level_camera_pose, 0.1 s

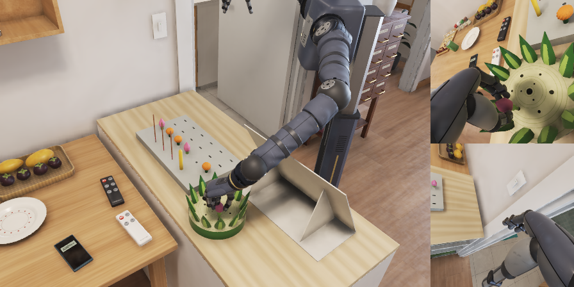R 109 504 1662, 0 100 0, -100 0 6, 96, tips 15 -12 123, 21 106 124, 4 106 125, -13 107 122, -28 104 102. L 25 857 809, 0 100 -5, 94 -2 -35, 20, tips 14 -27 124, 24 -61 125, 6 -63 125, -10 -41 62, -22 -40 56. Base. Camera 959, 1 60 80, 100 -2 0
R527626666500600500400500506096t500500500i500500500m500500500r500500500l500500500 L506714452500600495594498465020t500500500i500500500m500500500r500500500l500500500 B500500500

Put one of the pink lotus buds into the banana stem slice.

L506715452500600495593498464006t500496499i500501500m500503499r500500501
